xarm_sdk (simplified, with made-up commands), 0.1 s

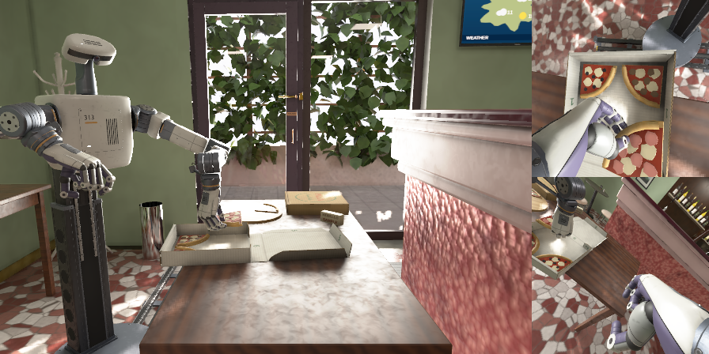R 565 -301 1083, 6 6 -100, 76 64 8, 28, tips 16 17 107, 16 77 108, 6 44 74, -9 40 66, -21 39 60. L 545 158 901, 9 64 -76, 11 76 65, 10, tips 15 -35 124, 21 -60 126, 4 -59 124, -12 -55 121, -27 -57 109. Base. Camera 1383 -730 1282, -57 80 -18, 81 58 -1
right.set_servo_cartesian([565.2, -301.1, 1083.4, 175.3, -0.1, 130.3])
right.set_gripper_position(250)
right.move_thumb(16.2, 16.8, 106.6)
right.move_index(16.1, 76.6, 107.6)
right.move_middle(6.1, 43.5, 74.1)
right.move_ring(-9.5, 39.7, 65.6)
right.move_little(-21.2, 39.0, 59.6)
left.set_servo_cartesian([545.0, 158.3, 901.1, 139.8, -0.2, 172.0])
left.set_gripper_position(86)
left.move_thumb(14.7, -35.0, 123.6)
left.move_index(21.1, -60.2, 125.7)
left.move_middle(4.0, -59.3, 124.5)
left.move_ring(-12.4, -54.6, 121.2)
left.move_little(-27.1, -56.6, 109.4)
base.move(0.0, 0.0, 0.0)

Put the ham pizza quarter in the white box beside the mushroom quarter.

right.set_servo_cartesian([564.9, -300.6, 1083.8, 175.3, -0.1, 130.3])
right.set_gripper_position(254)
right.move_thumb(16.2, 16.4, 106.4)
right.move_index(15.6, 77.1, 107.4)
right.move_middle(6.2, 43.5, 74.2)
right.move_little(-20.9, 39.0, 59.4)
left.set_servo_cartesian([544.2, 159.4, 901.1, 139.8, 0.0, 171.9])
left.set_gripper_position(0)
left.move_thumb(16.7, -49.1, 119.5)
left.move_index(20.2, -48.2, 121.7)
left.move_middle(4.2, -56.0, 123.1)
left.move_ring(-12.4, -55.4, 121.2)
left.move_little(-27.2, -57.4, 109.4)
base.move(-0.1, 0.1, 0.0)
